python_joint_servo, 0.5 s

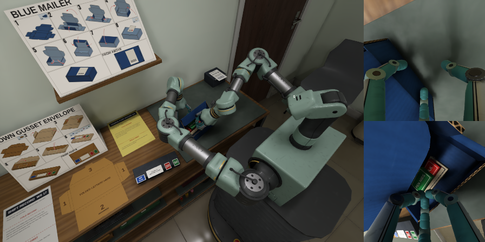R joints 110 9 -105 123 -139 83 90, 454 71 94, 50 25 -83, -85 -6 -53, 2, tips 0 -7 145, 8 6 147, -8 6 147. L joints 94 15 -91 65 -122 114 17, 595 89 56, -5 -1 -100, 100 7 -5, 75, tips 0 45 146, 39 -24 147, -39 -23 147. Torso joints 287. Base. Camera 9 487 862, 52 -36 -77, -63 -77 -6
right.servo_j([1.921, 0.162, -1.825, 2.138, -2.423, 1.446, 1.576])
right.gripper.move(0.002)
right.move_thumb(0.000, -0.007, 0.145)
right.move_index(0.008, 0.006, 0.147)
right.move_middle(-0.008, 0.006, 0.147)
left.servo_j([1.639, 0.266, -1.585, 1.137, -2.132, 1.992, 0.290])
left.gripper.move(0.075)
left.move_thumb(0.000, 0.045, 0.146)
left.move_index(0.039, -0.024, 0.147)
left.move_middle(-0.039, -0.023, 0.147)
torso.move(0.287)
base.move(0.000, 0.000, 0.000)

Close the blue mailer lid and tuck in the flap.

right.servo_j([1.936, 0.215, -1.621, 2.026, -1.840, 1.485, 1.308])
right.gripper.move(0.070)
right.move_thumb(0.000, -0.048, 0.145)
right.move_index(0.035, 0.022, 0.147)
right.move_middle(-0.035, 0.022, 0.147)
left.servo_j([1.636, 0.269, -1.584, 1.147, -2.133, 1.990, 0.296])
left.gripper.move(0.076)
left.move_thumb(0.000, 0.046, 0.146)
left.move_index(0.040, -0.025, 0.146)
left.move_middle(-0.039, -0.024, 0.146)
torso.move(0.288)
